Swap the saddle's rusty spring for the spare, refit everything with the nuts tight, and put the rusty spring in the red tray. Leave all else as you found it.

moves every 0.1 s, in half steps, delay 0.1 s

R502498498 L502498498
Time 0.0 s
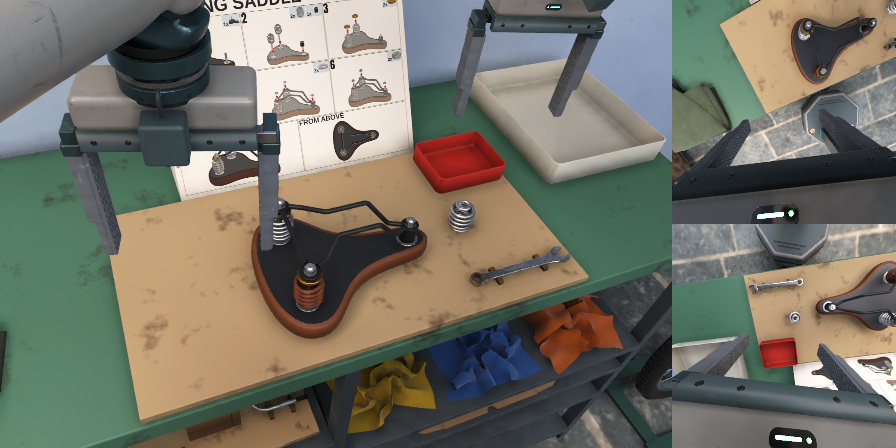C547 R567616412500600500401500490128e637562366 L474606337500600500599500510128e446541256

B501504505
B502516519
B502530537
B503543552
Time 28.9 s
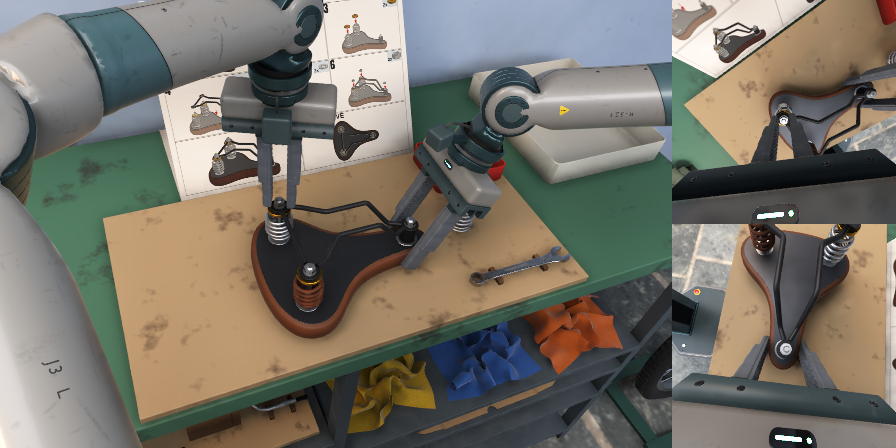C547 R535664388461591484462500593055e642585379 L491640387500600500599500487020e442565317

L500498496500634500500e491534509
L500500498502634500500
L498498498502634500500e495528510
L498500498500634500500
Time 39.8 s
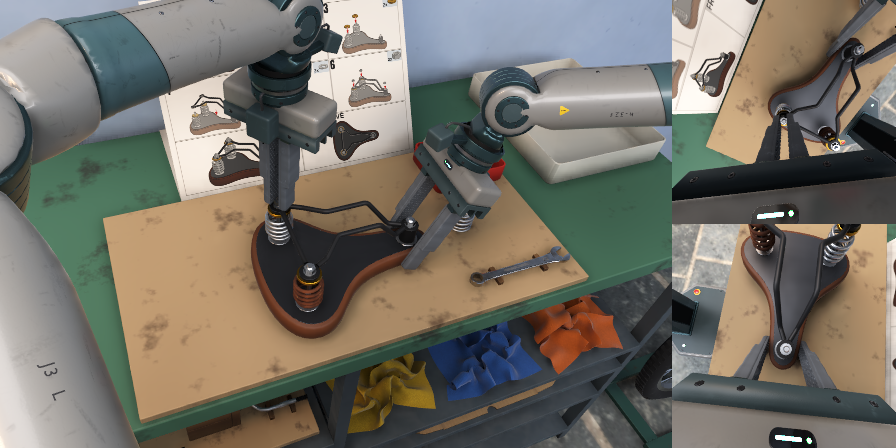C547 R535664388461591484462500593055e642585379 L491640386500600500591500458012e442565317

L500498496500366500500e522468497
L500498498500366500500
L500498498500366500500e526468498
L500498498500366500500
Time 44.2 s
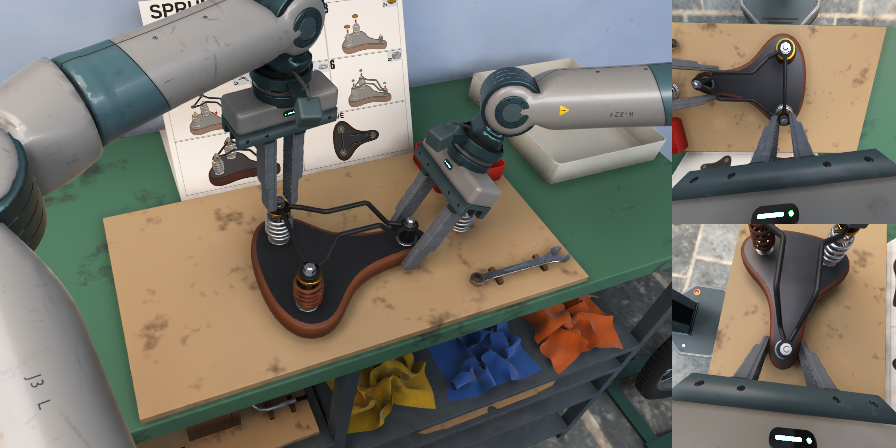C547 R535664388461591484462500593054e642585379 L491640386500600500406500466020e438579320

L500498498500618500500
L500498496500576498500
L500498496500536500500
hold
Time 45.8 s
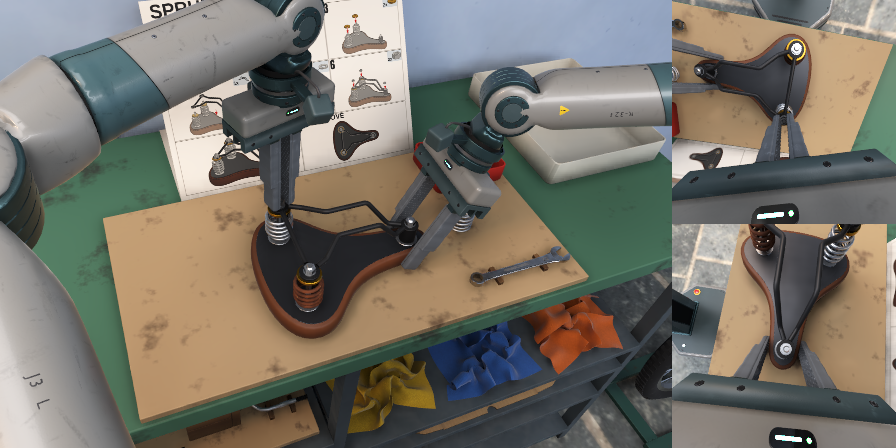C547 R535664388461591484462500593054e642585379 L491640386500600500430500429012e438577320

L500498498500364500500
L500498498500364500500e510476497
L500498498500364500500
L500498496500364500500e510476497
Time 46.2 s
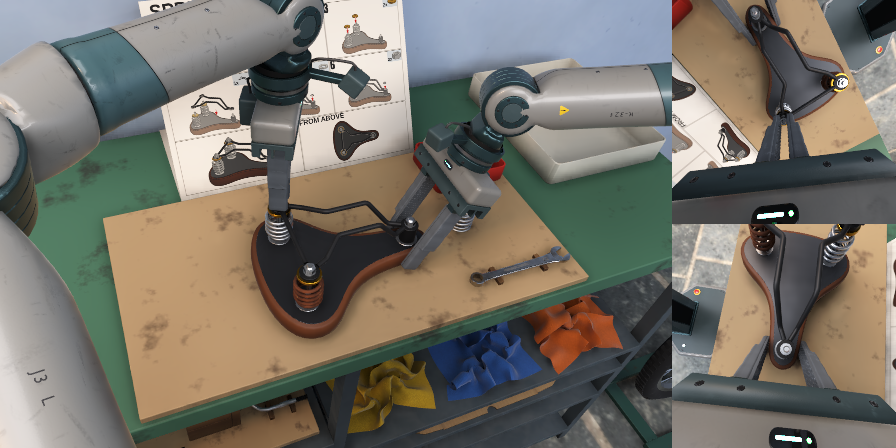C547 R535664388461591484462500593054e642585379 L491640386500600500514500401012e439572318

L500498496500364500500
L500498496500364500500e514472497
L500498496500364500500
L500498496500364500500e518470497
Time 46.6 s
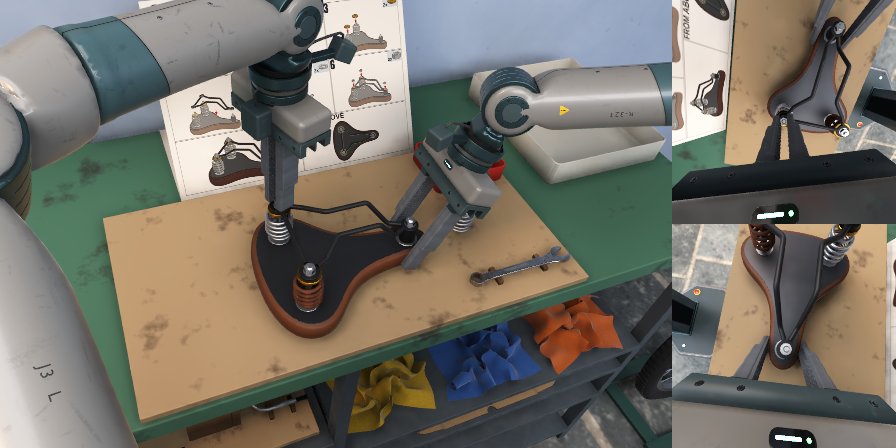C547 R535664388461591484462500593054e642584379 L491640386500600500575500434012e440568318

L500498496500364500500
L500498496500364500500e520470497
L500498498500364500500
L500498498500364500500e524468496
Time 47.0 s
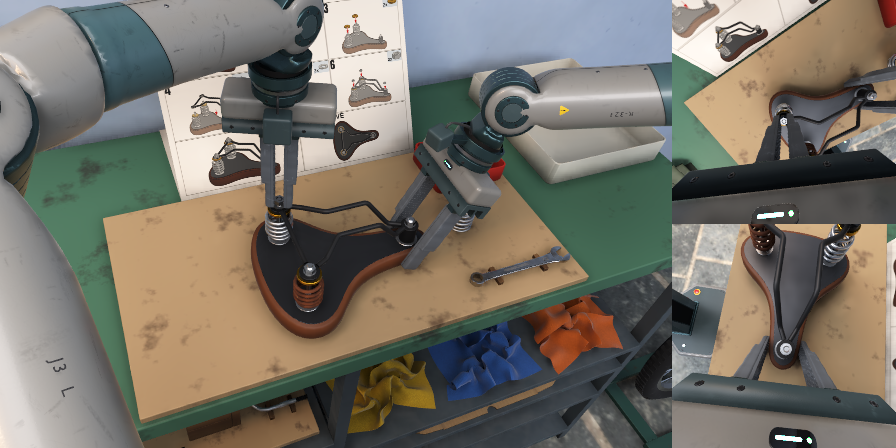C547 R535664388461591484462500593054e642585379 L491640386500600500600500510012e443562316

L500498498500364500500
L500498498500364500500e528466496
L500498496500364500500
L500498496500364500500e534464496
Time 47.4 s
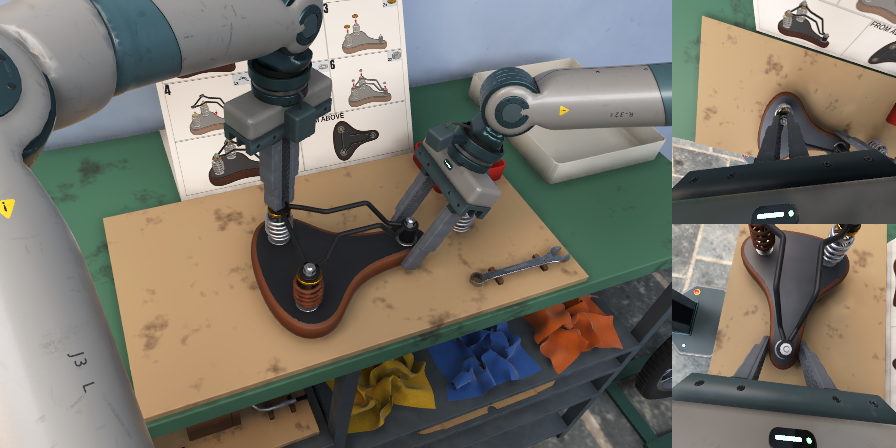C547 R535664388461591484462500593054e642585379 L491640386500600500561500579012e447556315

L500498496500364500500
L500498496500364500500e540464497
L500498498500364500500
L498498498500364500500e544466497
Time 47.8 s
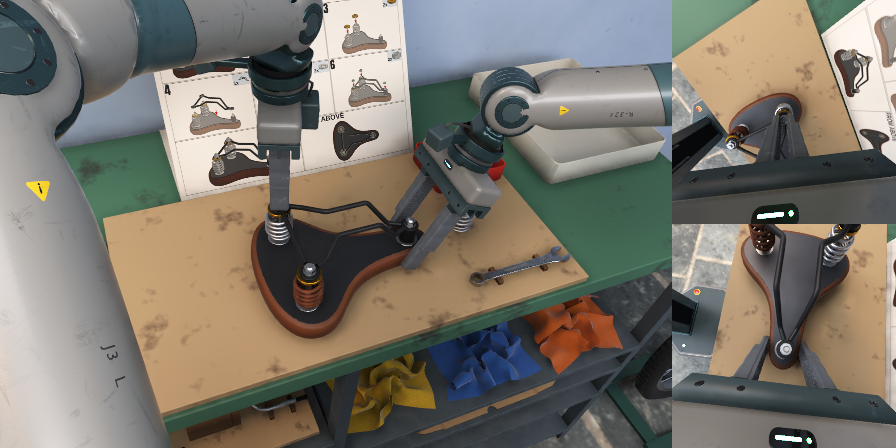C547 R535664388461591484462500593054e642585379 L491640386500600500485500599012e452549313

L498494498500380500500
L498486498502422500500
L498478498e504494498
L498476496e490506501
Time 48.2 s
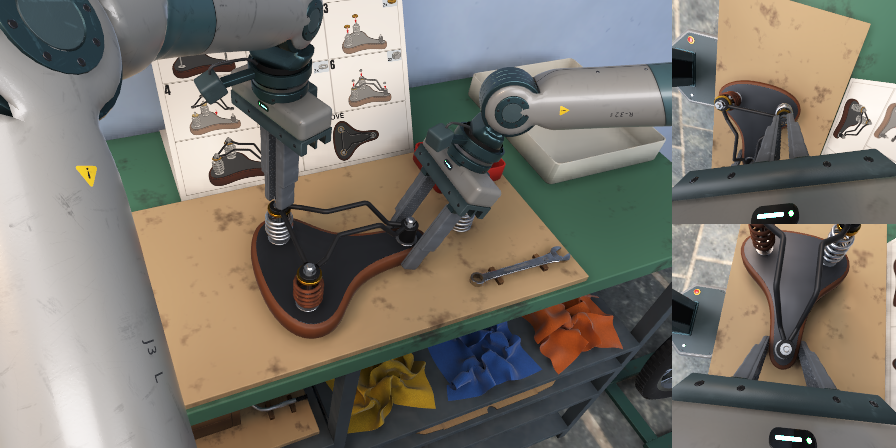C547 R535664388461591484462500593054e642585379 L491639387500600500429500571012e459544312

L498480496500498500500e486512505
hold
hold
L500496498
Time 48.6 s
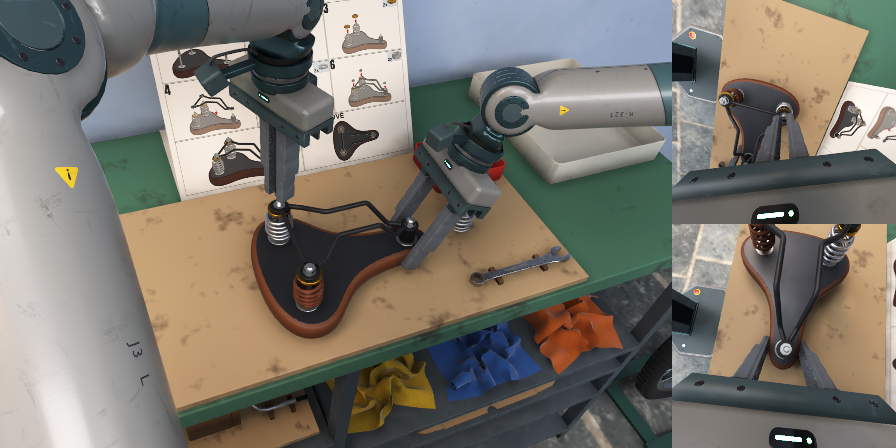C547 R535664388461591484462500593054e642584379 L491636386500600500428500569012e457544311

hold
hold
L489498491500520500500
L475498484500544500500
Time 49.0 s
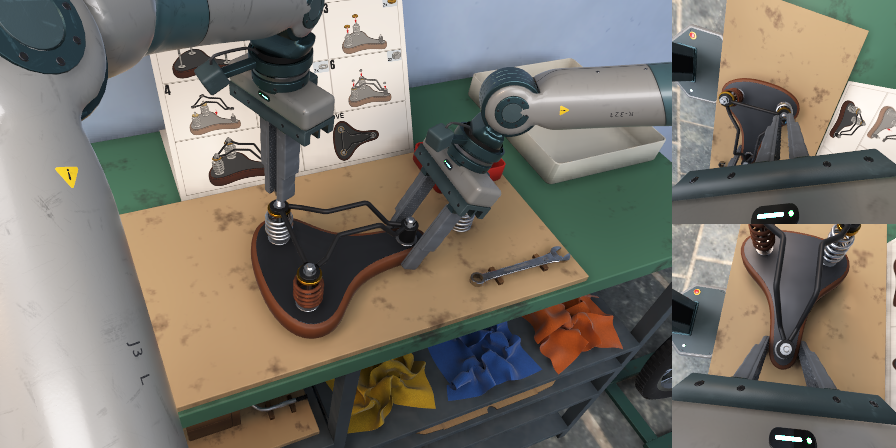C547 R535664388461591484462500593054e642584379 L491636386500600500430500571012e457544311

L458500473500576500500
L444500466500602500500e427530479
L438500464500618500500e421534475
L436500464498622500500e424538473
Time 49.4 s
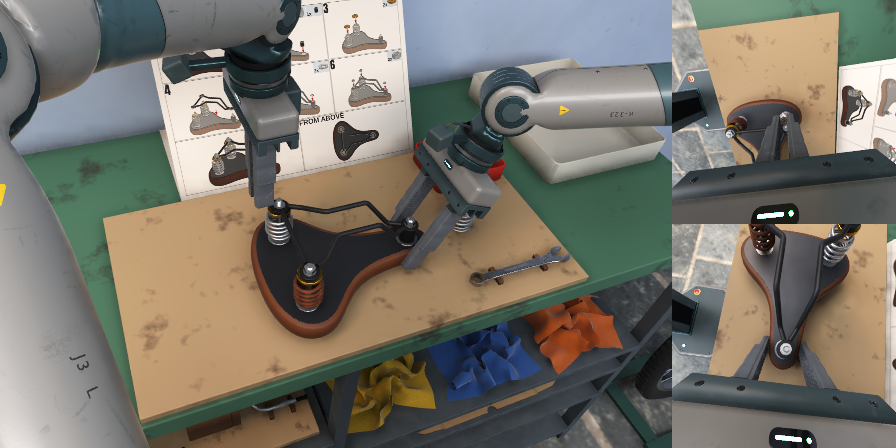C547 R535664388461591484462500593054e642584379 L484636383500600500468500595012e448546309

L440506466498624500500e427544477
L448514469498624500500e433548480
L458526473500626500500e441552488
L465534478500626500500e450556495
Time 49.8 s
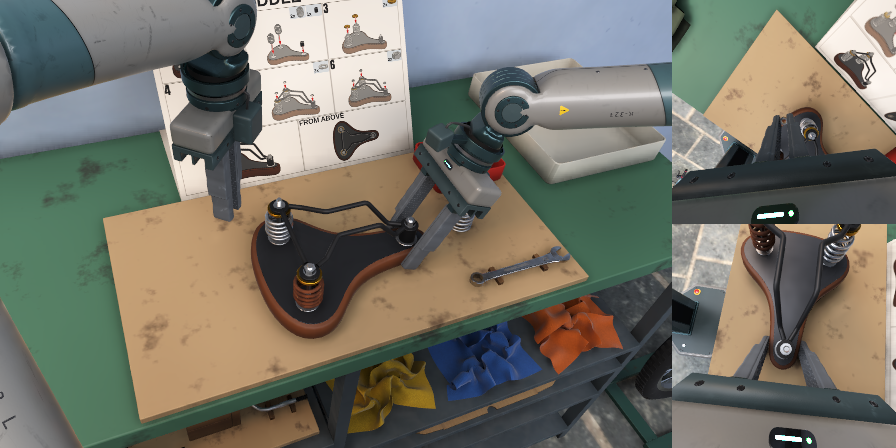C547 R535664388461591484462500593054e642585379 L474637377500600500540500592012e435553304

L475546484500626500500e458560501
L483554489500624500500e465562508
L490564493500624500500e473564514
L496568496500624500500e477566517
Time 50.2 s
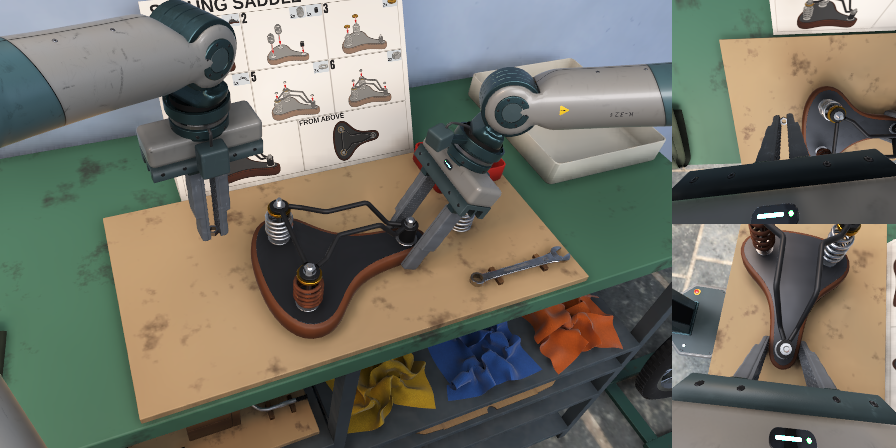C547 R535664388461591484462500593054e642585379 L470646375500600500592500540012e427562303

L500568496500620500500e483564519
L500564498502610500500e485560517
L500560498502590500500e489554515
L500556498502568500500e491546511
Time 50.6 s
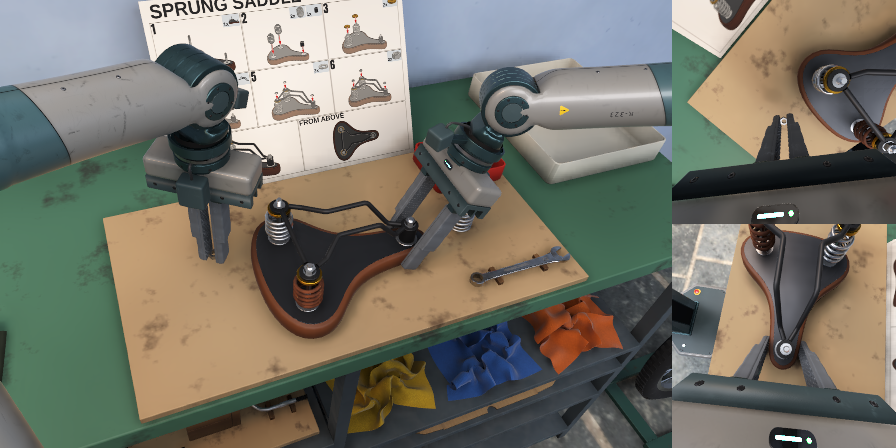C547 R535664388461591484462500593054e642585379 L470657375500600500596500471012e423572305

L500548496500540500500
L498536496
L500520496
L500508498
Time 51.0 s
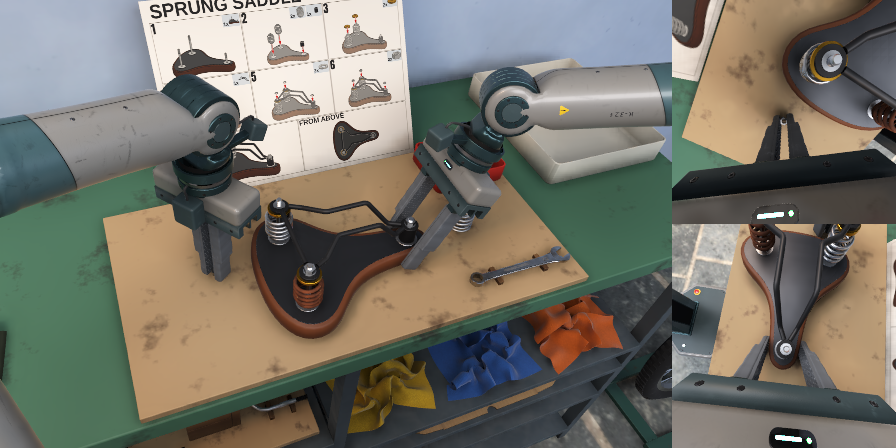C547 R535664388461591484462500593054e642585379 L470666375500600500586500450012e422579307

hold
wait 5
L500498500
hold
L500498498500502500500
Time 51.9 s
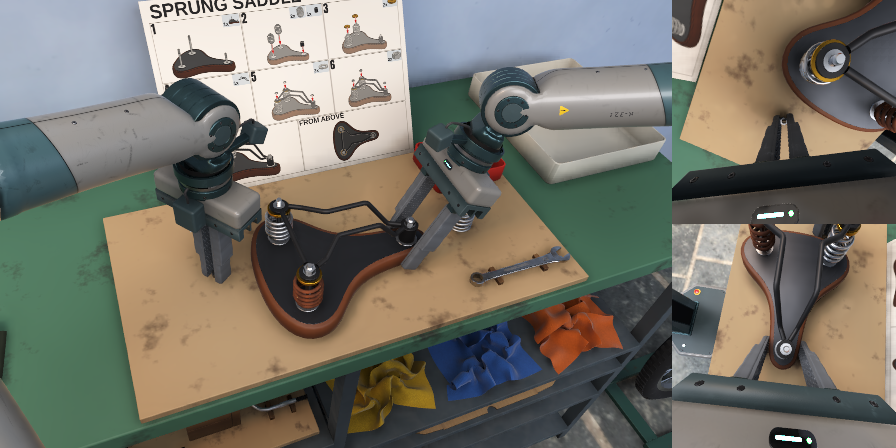C547 R535664388461591484462500593054e642585379 L470666375500600500586500450012e422579307

hold
hold
hold
L498498498502500500510
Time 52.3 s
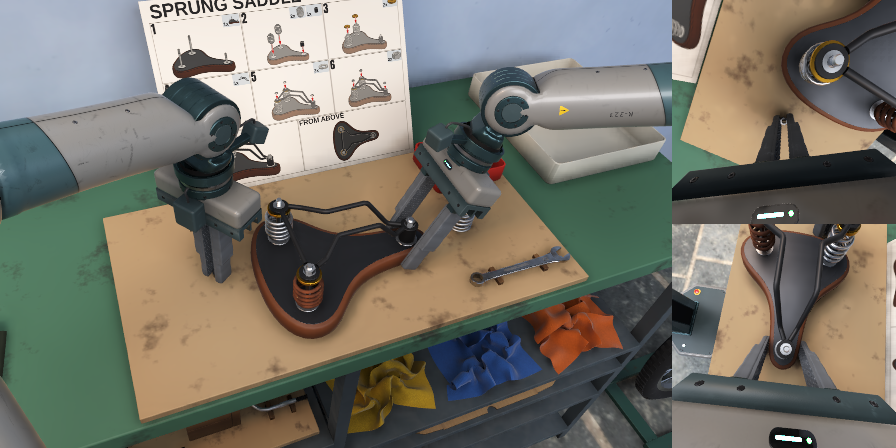C547 R535664388461591484462500593054e642585379 L470666375500600500586500449012e422579307

L500498498502500500508
hold
L500498498
hold
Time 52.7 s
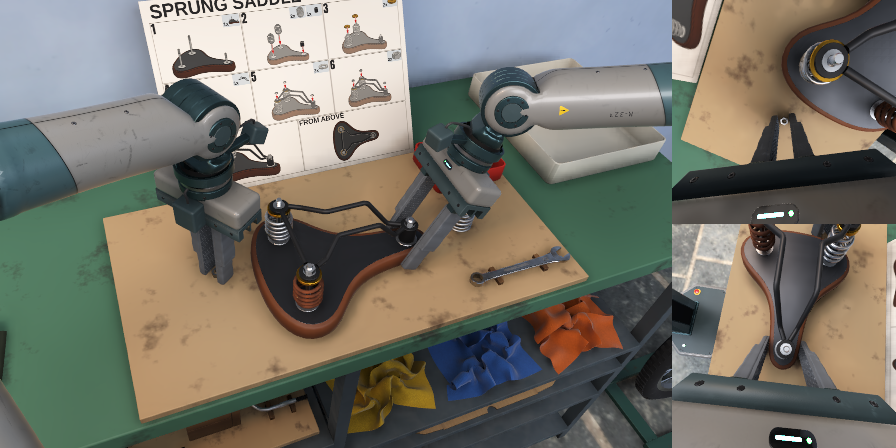C547 R535664388461591484462500593054e642585379 L470666375500600500586500449020e422579307

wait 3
L500490498500512500500
L500474498500532500500
L500452498500564500500
L500428498500594500500e502480494
L500412498500616500500e504476494
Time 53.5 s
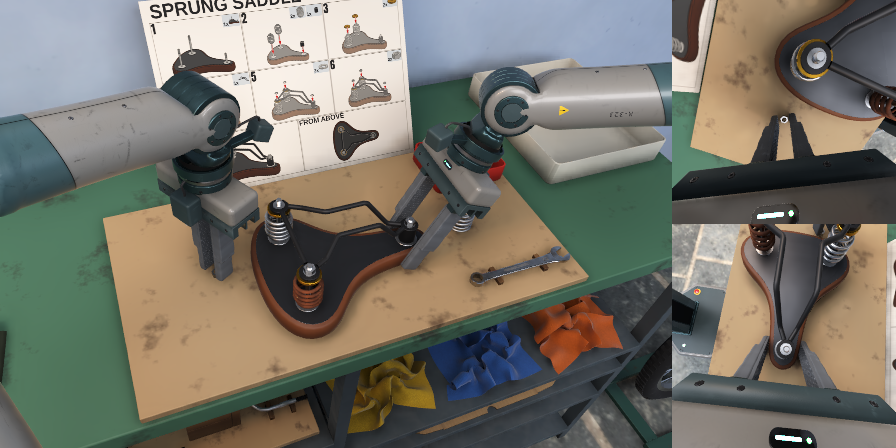C547 R535664388461591484462500593054e642585379 L470663375500600500576500435020e422579306

L500404498500626500500e504476494
L502406496500630500500e504482496
L507412492500632500500e508482501
L517422489500632500500
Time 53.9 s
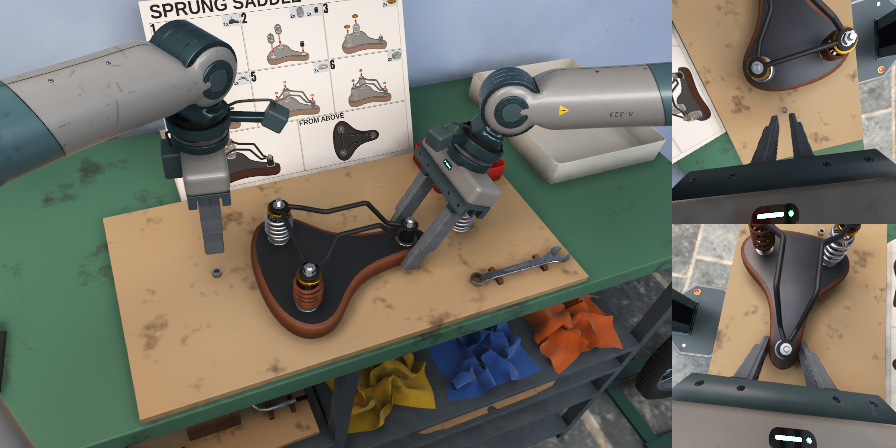C547 R535664388461591484462500593054e642585379 L470647375500600500515500401020e422574305

L529436482500632500500
L544454477500632500500e511500513
L558472468500632500500e513506517
L571484462500632500500e517508521
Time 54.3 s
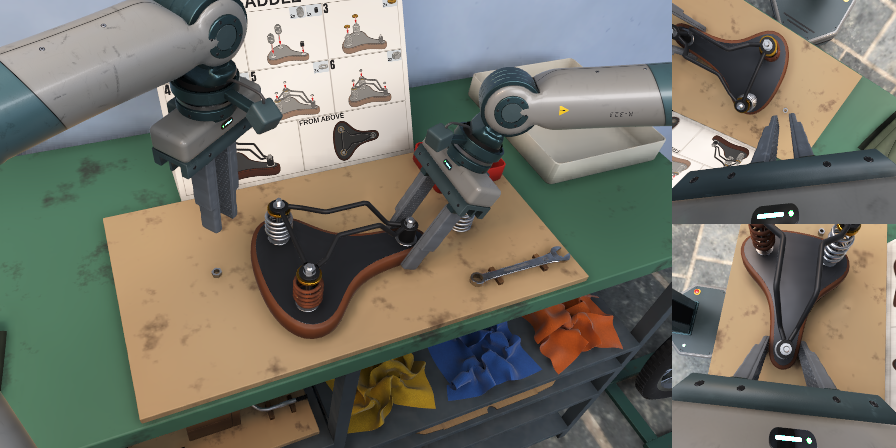C547 R535664388461591484462500593054e642585379 L474636373500600500440500420020e423573305

L579494459500632500500e519510523
L581498457500630500500
L583500457500628500500
L579500459500620500500
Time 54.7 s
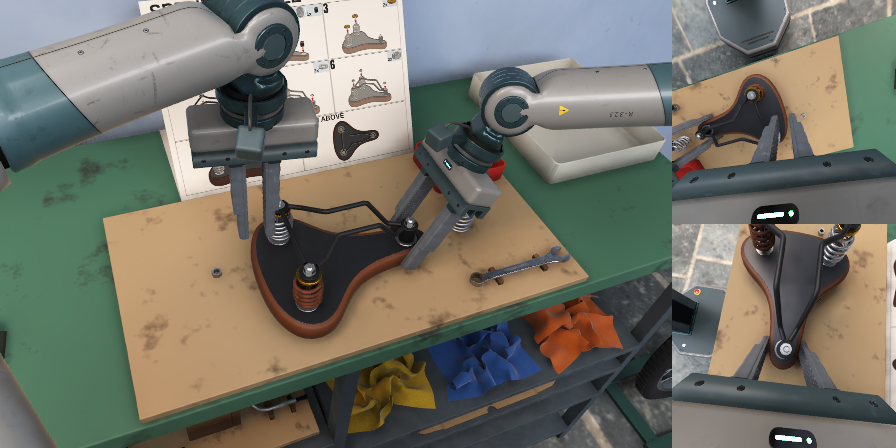C547 R535664388461591484462500593054e642585379 L487634367500600500401500486020e426574308

L568500464500604500500e522516527
L554500469498582498500e523510523
L537500478498560498500
L523498485498538498500
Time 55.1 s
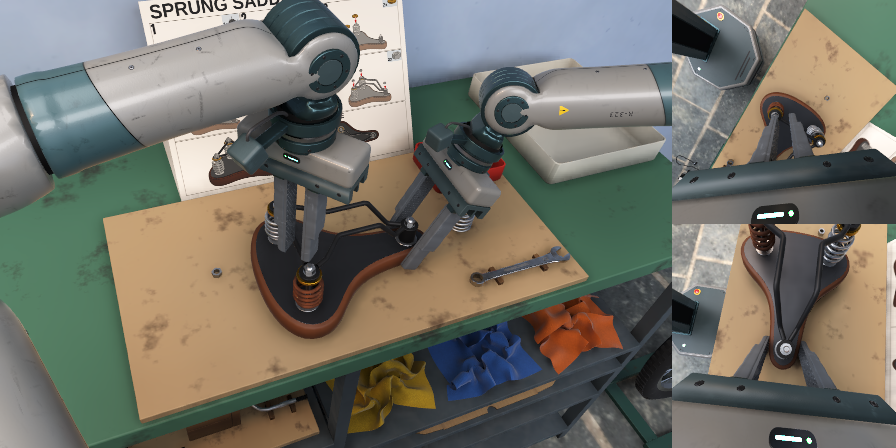C547 R535664388461591484462500593054e642585379 L499634360499600500413499549020e430576313

L511498491
L504498494500506500500
hold
hold
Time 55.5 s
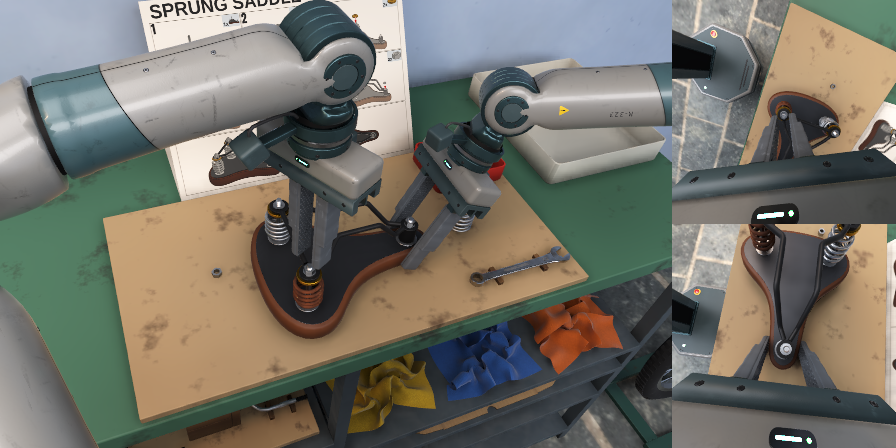C547 R535664388461591484462500593054e642585379 L502634359500600500422500563020e431577314

L498498498
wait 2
L498512498500498500500
L498524496500496500500
L498532496
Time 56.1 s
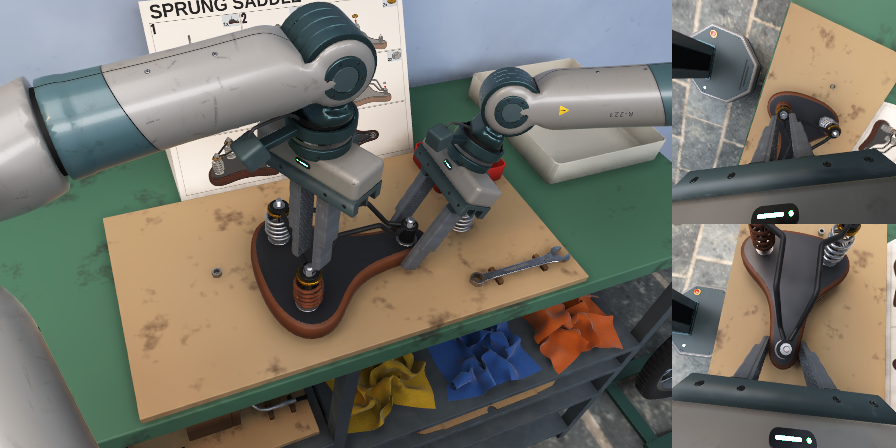C547 R535664388461591484462500593054e642585379 L502635359500600500422500562020e431577314

L498528496500496500500
L498518496
hold
hold
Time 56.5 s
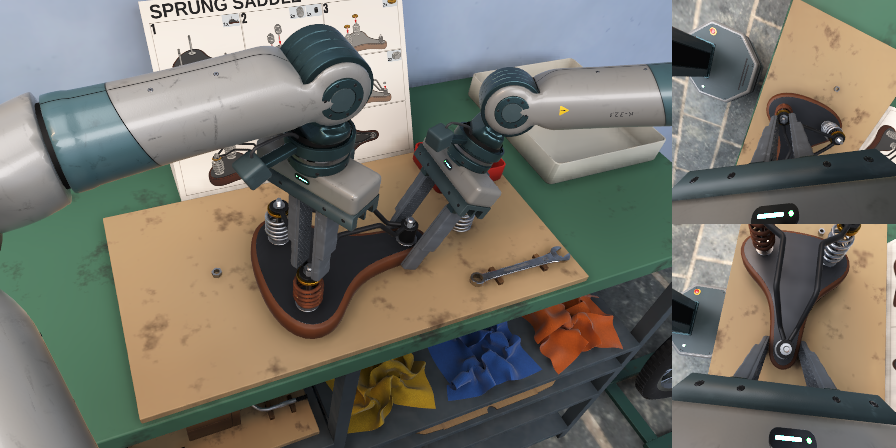C547 R535664388461591484462500593054e642585379 L502640359500600500420500561020e430580315

hold
L498498498500500500480
hold
hold
hold
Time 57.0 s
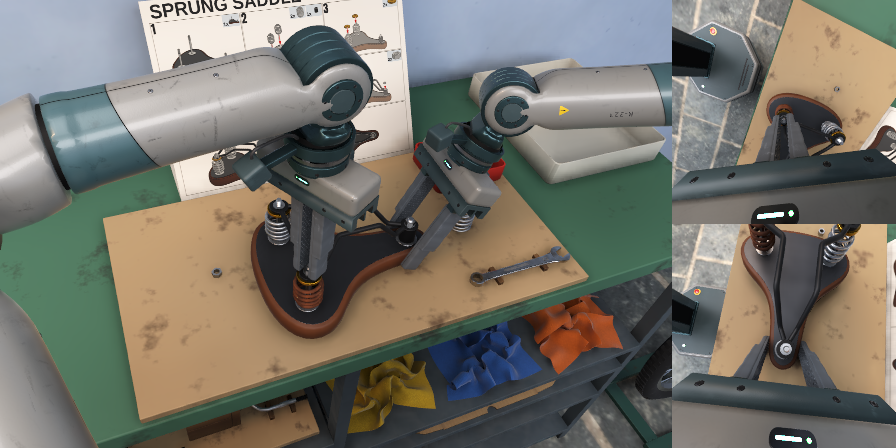C547 R535664388461591484462500593054e642585379 L502640359500600499421500561012e430580315

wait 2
L498498498502454500500e500490496
L498498498502408500500
L498498498502376500500e503470490
L498498498500366500500
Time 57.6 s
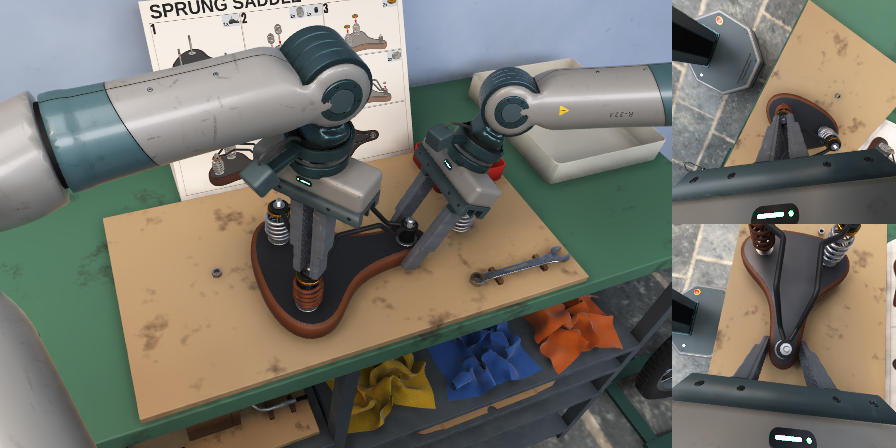C547 R535664388461591484462500593054e642585379 L502640359500600500409500542012e430579314

L498498498500364500500e505466490
L498498498500362500500
L498498498500364500500e509464491
L500498498500364500500
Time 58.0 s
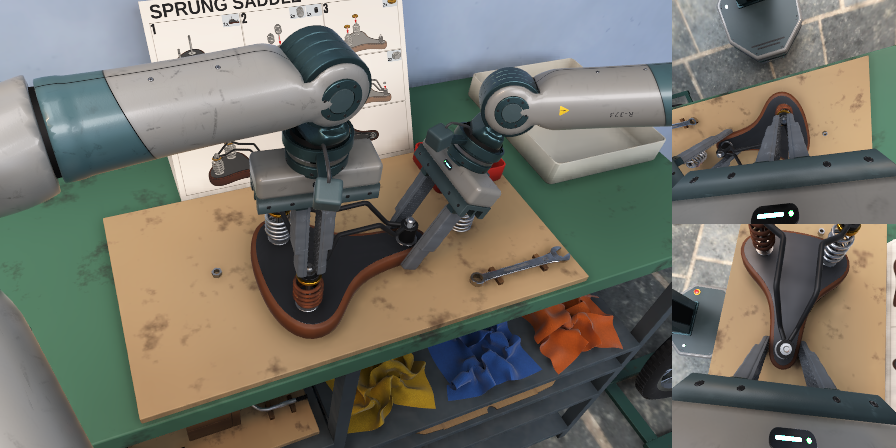C547 R535664388461591484462500593054e642585379 L502640359500600500407500463012e431573312

L500498498500364502500e513462491
L500498498500364502500
L500498498500362502500e515460491
L498498498500362500500
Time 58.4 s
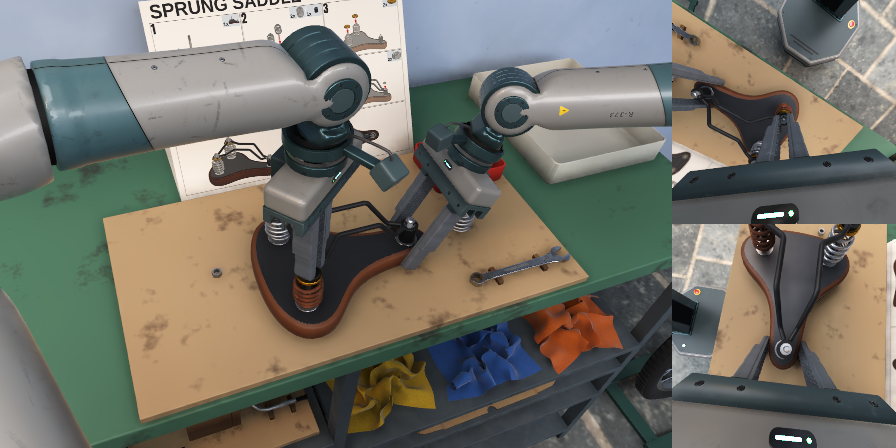C547 R535664388461591484462500593054e642585379 L502640359500600500463500407012e432566310

L498498498500364500500e519456489
L498498498500364500500
L500498498500364502500
L500498498500362502500e527456490
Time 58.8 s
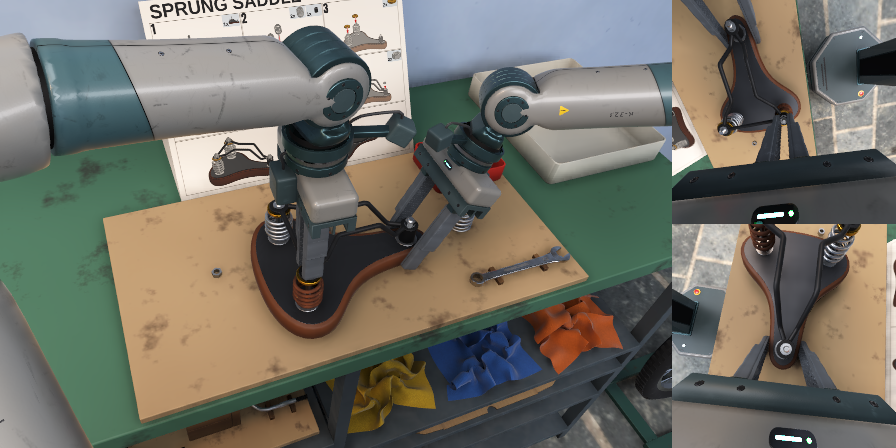C547 R535664388461591484462500593054e642585379 L502640359500600500542500409012e435559308

L500498498500364500500
L500498498500364500500e531452486
L498498498500364500500
L498498498500362500500e537450486
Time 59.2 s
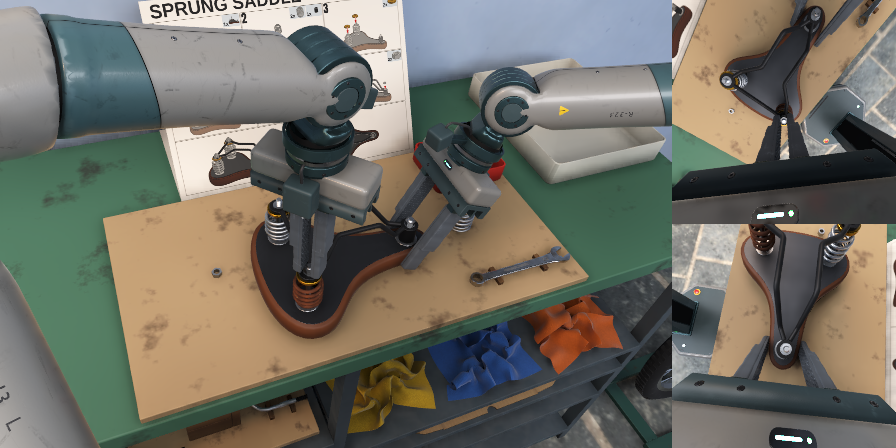C547 R535664388461591484462500593054e642585379 L502640359500600500595500469012e439551305

L498498498500362500500
L498498498500364500500e545448487
L500498498500364500500
L500498498500364502500
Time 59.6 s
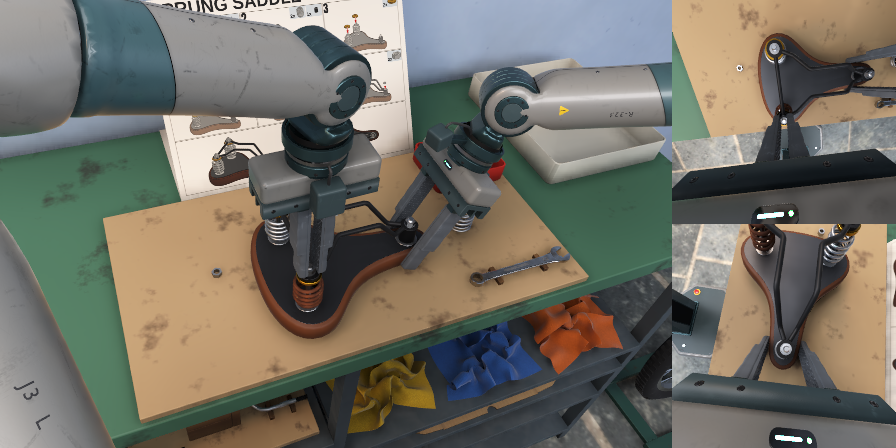C547 R535664388461591484462500593054e642585379 L502640359500600500587500548012e445542302

L500498498500364502500e561450486
L498498498500370502500
L498498498500408500500
hold
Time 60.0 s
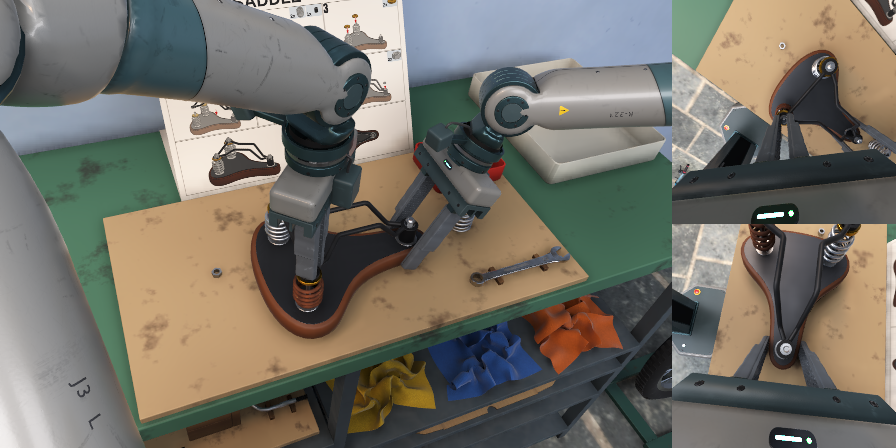C547 R535664388461591484462500593054e642585379 L502640359500600500525500597012e455533299

hold
hold
hold
L498498498500500500510
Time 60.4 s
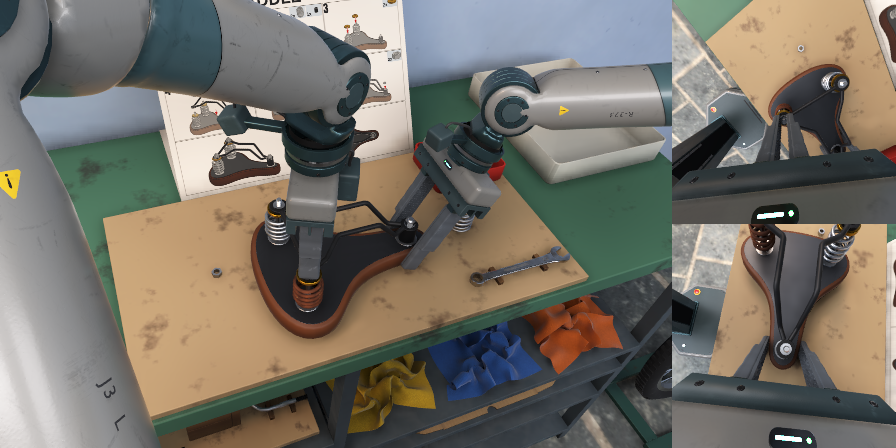C547 R535664388461591484462500593054e642585379 L502640359500600500505500600012e457531298

L498498498500500500508
hold
hold
L500498496500506500500
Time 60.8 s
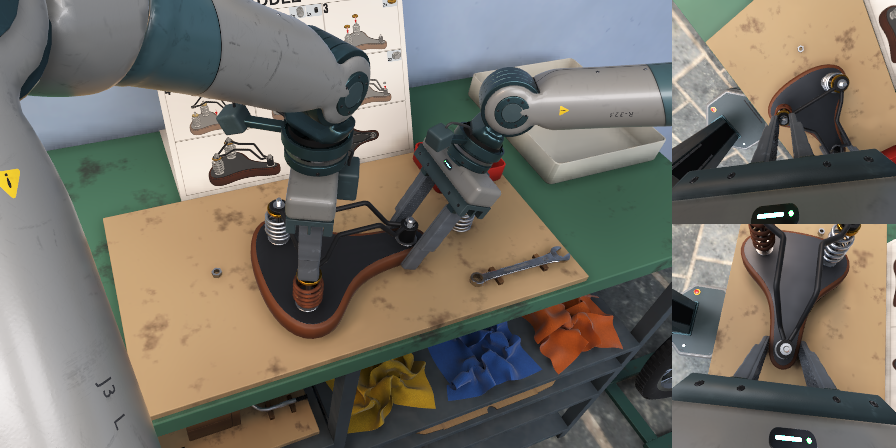C547 R535664388461591484462500593054e642585379 L502640359500600500505500600020e457531299

L502498496500544500500e449546521
L500498498500588500500e420574529
L496500500502618500500
L496500500502630500500
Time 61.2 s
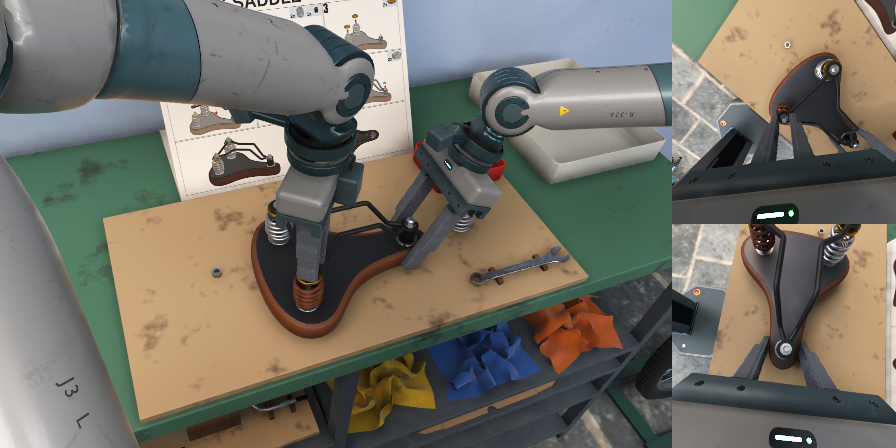C547 R535664388461591484462500593054e642585379 L502640359500600499536500593020e451536301

L500498498500634500500e454562523
L500498496500634500500
L498498498500634500500e467554520
L498498496500634500500
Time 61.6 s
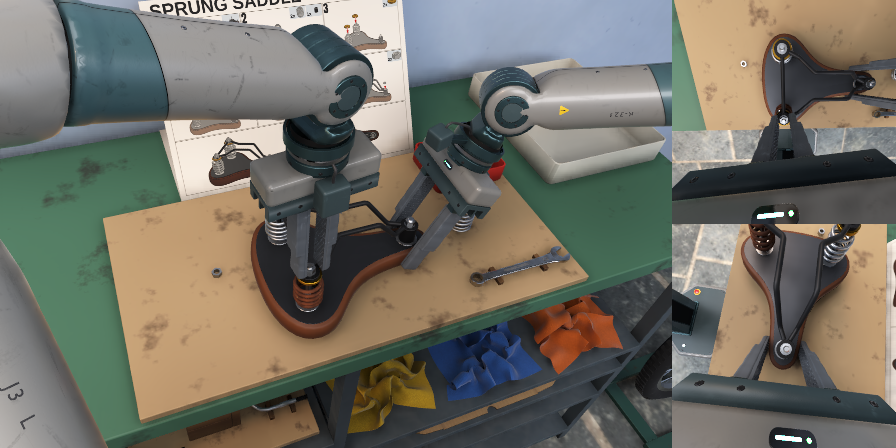C547 R535664388461591484462500593054e642585379 L502640359500600500592500540020e441547304

L498498498500634500500e475550518
L500500498500634500500
L500500498500634500500e481548517
L498500496500634500500
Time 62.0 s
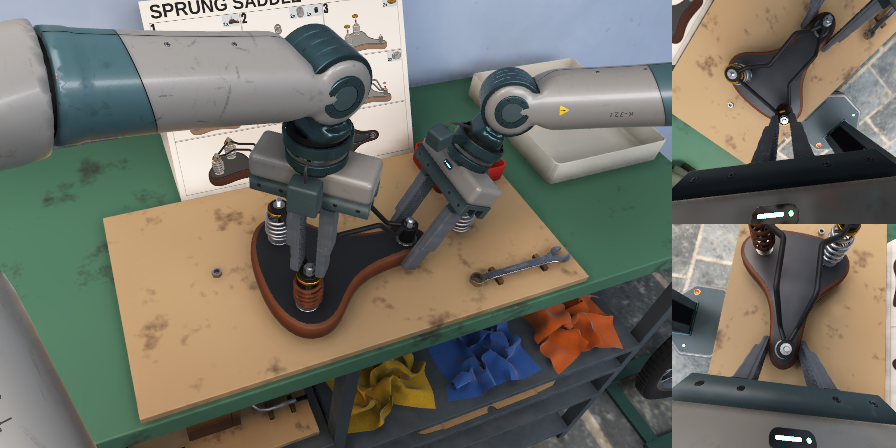C547 R535664388461591484462500593054e642585379 L502640359500600500592500462020e436556307

L498498496500634500500e485544515
L500498496500634500500
L500498498502634500500e489540515
L500500498500634500500
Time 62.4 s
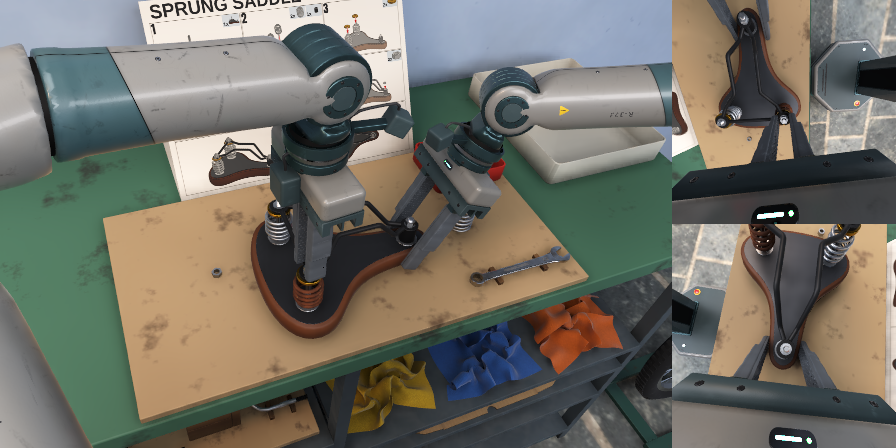C547 R535664388461591484462500593054e642585379 L502640359500600500536500407020e433563309

L498500498500634500500e489540513
L498500498500634500500
L498500498502636500500e491538511
L500500498502636500500
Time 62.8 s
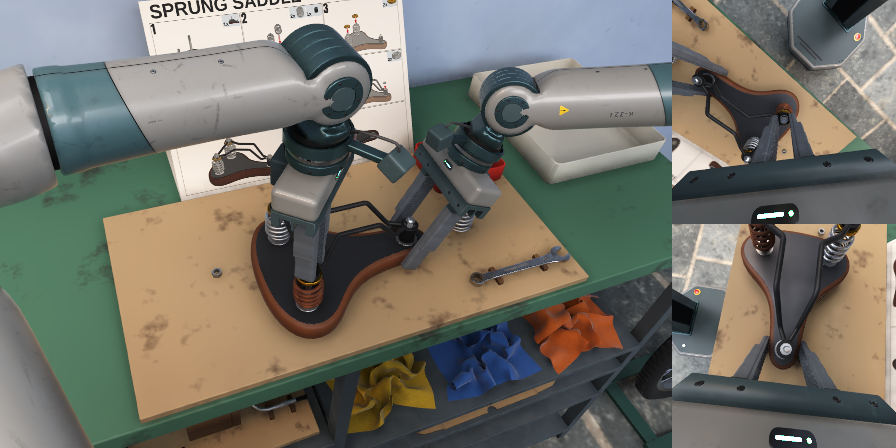C547 R535664388461591484462500593054e642585379 L502640359500600500458500409020e431570312

L500500496500632500500e495526508
L500500496500630500500e499520508
L498498498500630500500
L500498498500632500500e497530510
